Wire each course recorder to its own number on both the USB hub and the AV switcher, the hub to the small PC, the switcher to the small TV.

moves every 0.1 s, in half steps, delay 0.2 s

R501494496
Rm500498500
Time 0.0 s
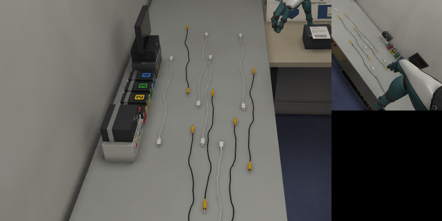C538 R594666571500600500403500477096t515488623i521606624m504606625r487607622l472604602e662676607

Ri498500500m500481499r500489501l500498501
Ri496500500m500456485r500458494l502476507
Ri495500500m502445462r502437467l506446496
Rm502459456r503450448l507439468
Ri498500500m502483469l505462455
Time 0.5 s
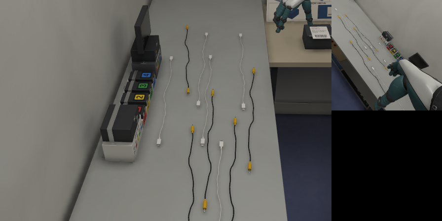C538 R593666571500600500403500477080t515488623i517606624m504561609r488562613l474576609e662676607

Rl501489465
Rm500499494l500500486
Rm500500496r500501495l501500495
Rl501501497 B503500505
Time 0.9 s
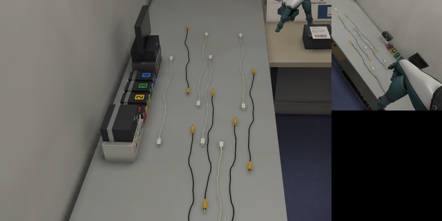C538 R594666571500600500403500477071t515488623i515605624m506543576r490540570l478538563e662676607

Rl500501497 B510501518
Rr500500499l500501499 B520502536
B530503553
B537503563
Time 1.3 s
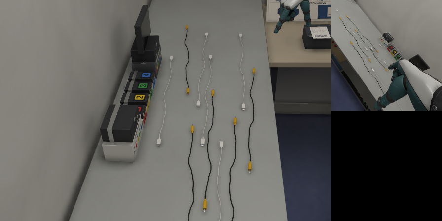C538 R584665563499600500404499471072t515488623i515605624m506544575r490540566l479539560e653676605

B540503568
B539504569
B534504562
B528503551
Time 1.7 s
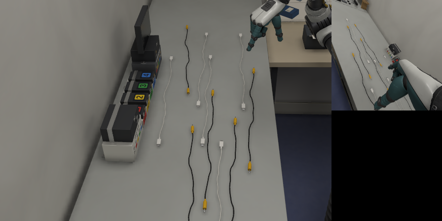C538 R555666535500600500412500453072t515488623i515606624m506544575r490540566l479539560e617676591

B519502534
B509501516
hold
hold
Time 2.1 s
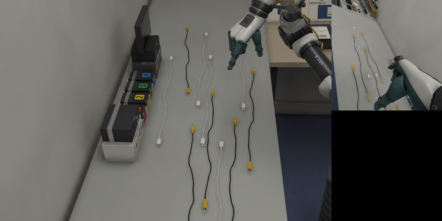C538 R545666521500600500416500446072t515488623i515606624m506544575r490540566l479539560e598676579

hold
hold
hold
hold
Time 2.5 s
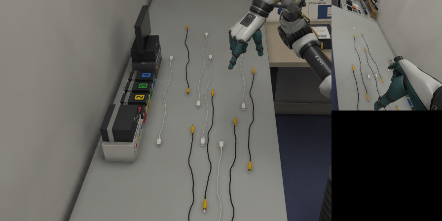C538 R546666522500600500416500446072t515488623i515606624m506544575r490540566l479539560e598676579

hold
hold
R504488499e492502499
R506474500e495488503
R506456500499500502500e496470505
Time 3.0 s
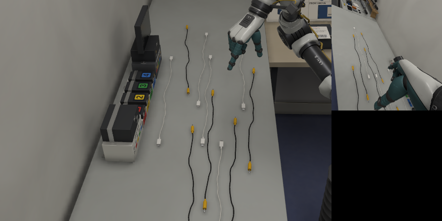C538 R546666522500600500416500446072t515488623i515606624m506544575r490540566l479539560e598676579

R507446498e503452505
R504450495e494454504
R498462493e487468502
R494482492501500498500e484488499
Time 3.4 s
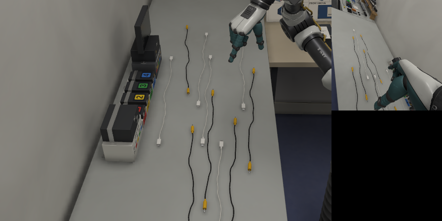C538 R547656522499600500416499446072t515488623i515606624m506544575r490540566l479539560e601666581

Re488500498
hold
hold
hold
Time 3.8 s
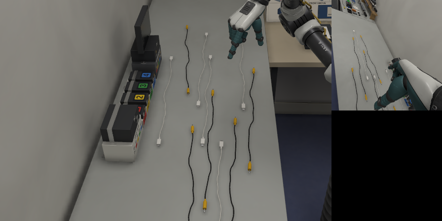C538 R545656522501600500416501446072t515488623i515606624m506544575r490540566l479539560e599664581

R476494496508494513500t500505501i500495501
R447498494517488524500t500512501i500489501
R421502489529482535500t500513501i500486501
R410500486535480541500t500511498i500486493
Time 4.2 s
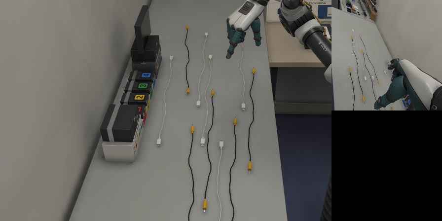C538 R541656522493600505418497443063t515493624i515599625m506544575r490540566l479539560e598664580

R410498486540478545500t500510492i500487486
R416496486542476545500t500513484i500488483
R425494486543474543500t501510485i501490489
R427490485543474541500t501511490i501490496
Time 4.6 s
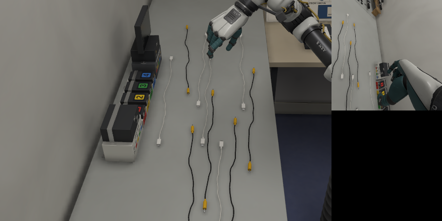C538 R520657520460587530431493428033t516513613i516578609m506544575r490540566l479539560e595660578

R434488483544474539500t501511496i501488500
R441486481547476538500t501510498i501490500
R448486479547476538500t501509500i501495500
R453482476545476536500t500506500i500497500
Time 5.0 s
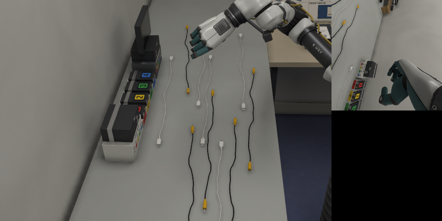C538 R507655519437565542444500417016t517523607i517566608m506544574r490540566l479539560e590660576

R456482473545474536500t500499500i501497499l500500499
R461480473547476536500t500506496i502487494m500500497r500500498l500500498
R467482471547476536500t500501500i500500499m501500500r500499500l500500499
R472480470550478535500t500503499i500499500m501500500r499500500
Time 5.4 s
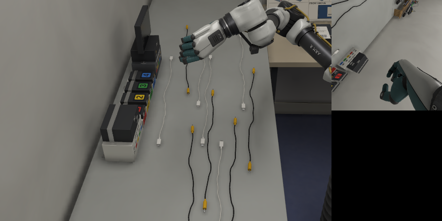C538 R495651514416528546458519411005t517530605i519557605m506543573r490540565l479539559e586661574

R478480465550478535500t500499502i499506503m500500502r500500501l500500501
R481480462552480536500
R483482461550480533500
R488482460550480533500
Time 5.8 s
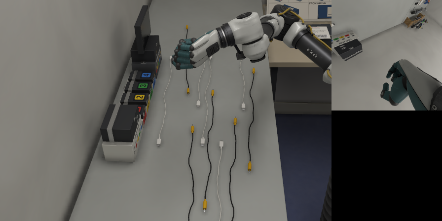C538 R491647508408497538464538415007t517531606i518562607m507543574r490540566l479539559e583663572

R493482458550480533500
R497486457550482533500
R500488454552482534500
R503490453552482536500
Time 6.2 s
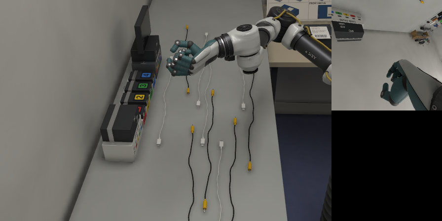C538 R488643498409463517463560429008t517530607i518563608m506543575r490540566l479539559e581663571

R507492454552482536500
R508494454550484533500
R511498453550486533500
R514502450552486536500
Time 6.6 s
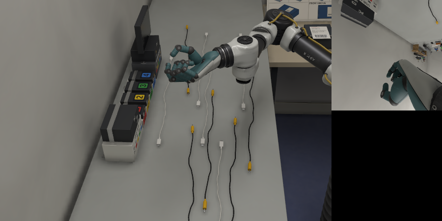C538 R489641488419442489454573448008t517530607i518563608m506543575r490540566l479539559e579665570

R516506451552486536500
R518510451552486534500
R519514454552486534500
R521518454552488536500
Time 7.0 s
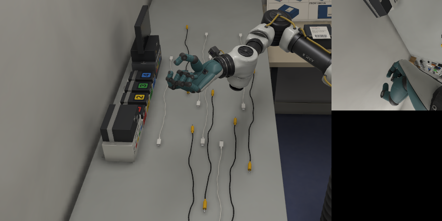C538 R493643477437434459441575471008t517530607i518563608m506543575r490540566l479539559e577665569

R520524456552488536500
R520528456553488536500
R520532458552488536500
R521536461552488536500
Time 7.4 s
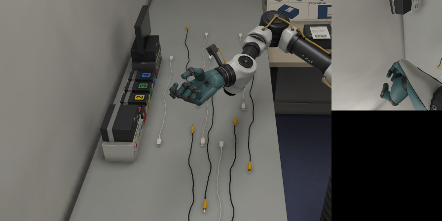C538 R496648468454439435427567489008t517530607i518563608m506543575r490540566l479539559e576665568

R520542464552488534500
R517546468552488534500
R511558472553488532500
R505570477554488528500
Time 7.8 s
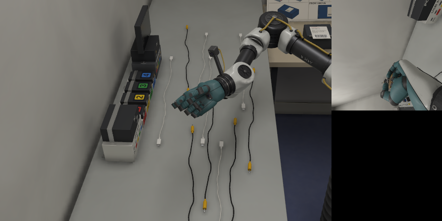C538 R501659460475461411412547505008t517530607i518563608m506543575r490540566l479539559e575665567

R494586487552488515500
R482590498547490503500
R477576507536492493500
R480552510524496491500e496512499
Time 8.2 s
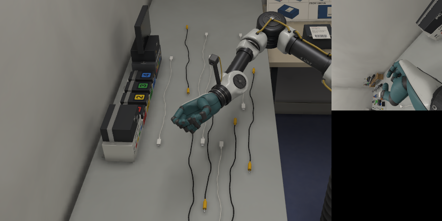C538 R499676457484489402408536511008t517530607i518563608m506543575r490540566l479539560e573665566

R481540513516500488500e497518503
R483540513514500488500e497516501
R482538515516500490500e498506499
R481536519516500490500e498504499
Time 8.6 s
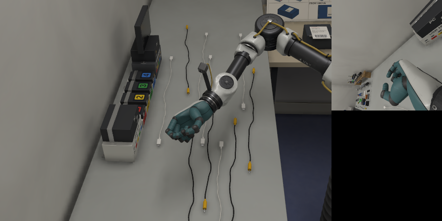C538 R495687460486503401410542514008t517530607i518563608m506543575r490540566l479539560e573667566

R481534519516502490500e499498497
R486526512513502494500
hold
R500500500
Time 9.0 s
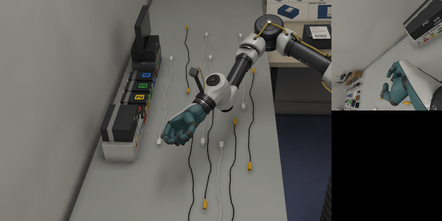C538 R491694463486514402413546519008t517530607i518563608m506543575r490540566l479539560e572667565

hold
hold
hold
hold
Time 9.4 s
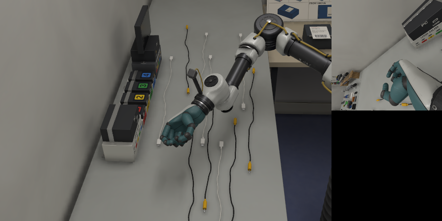C538 R490695463486515402413546519008t517530607i518563608m506543575r490540566l479539560e572666565

hold
R504494499
R505492497
hold
R503494499500500500500
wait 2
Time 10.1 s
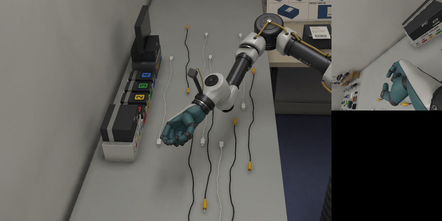C538 R491694463486515402413545519008t517530607i518563608m506543575r490540566l479539560e572666565

hold
R503496499
R501494498503498505500
R498492499505494510500
R496492501510492514500
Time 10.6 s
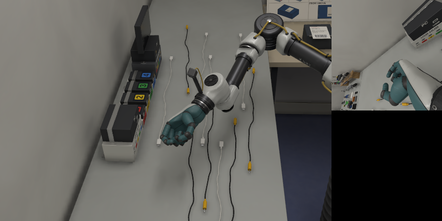C538 R491694463486515402413546519008t517530607i518563608m506543575r490540566l479539560e572666565

R496494501513490517500
R497496501517488520500
R497502503520484521500
R498512508527482521500
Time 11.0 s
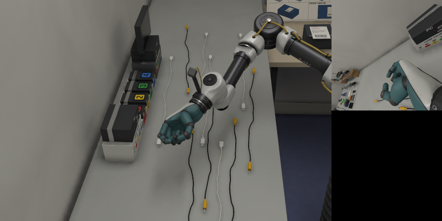C538 R489694463490521403408535517008t517530607i518563608m506543575r490540566l479539560e572664564

R496522511531480521500
R497530516536480520500
R497542522539482517500
R494548532542484514500
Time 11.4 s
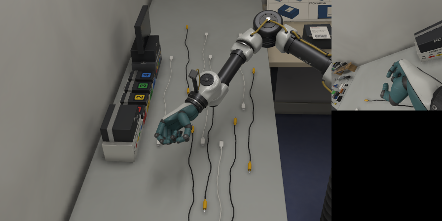C538 R488699466499540409402517509008t517530607i518563608m506543575r490540566l479539560e570661562

R492552539544486512500
R490552545545488510500
R491548548542490507500
R490542549539494504500
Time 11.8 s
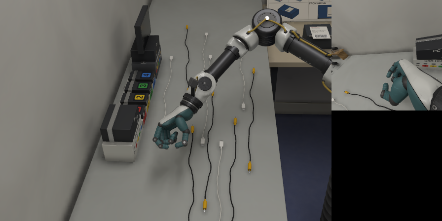C538 R486710472502562422400508503008t517530607i518563608m506543575r490540566l479539560e569658559

R491534548535496503500
R492526539528498503500
R495518528520498502500
R499508516
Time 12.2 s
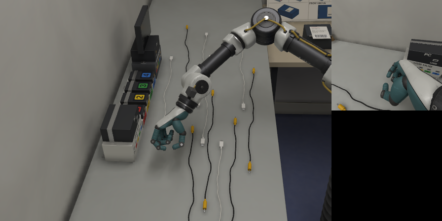C538 R484719483504580440400505501008t517530607i518563608m506543575r490540566l479539560e568657557

hold
R504496501502500501500
hold
hold
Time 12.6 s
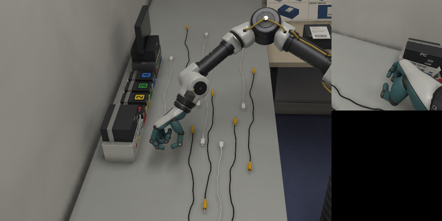C538 R483722486503584445400504501008t517530607i518563608m506543575r490540566l479539560e568657557

R505492512506502500500
R503488530515502500500
R496492559527504502500
R487504580537504503500
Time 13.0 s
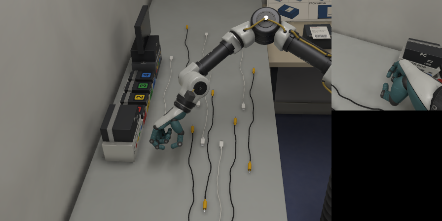C538 R483721488503585448400504501008t517530607i518563608m506543575r490540566l479539560e568656557

R479514590544504501500
R477520591544504501500
R476526587544506501500
R477530583541506503500
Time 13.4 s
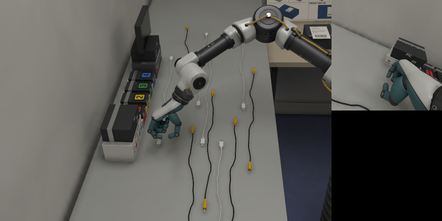C538 R479724504501595470400502505008t517530607i518563608m506543575r490540566l479539560e569655557

R483534566534504500500
R490532545523502501500
R495520522
hold
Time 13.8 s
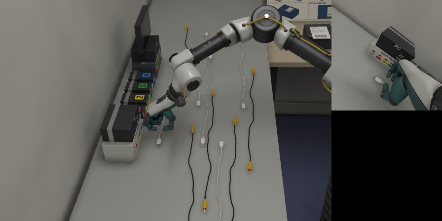C538 R475731520500600494400501508008t517530607i518563608m506543575r490540566l479539560e566654554

R504496499502500501500
hold
hold
hold
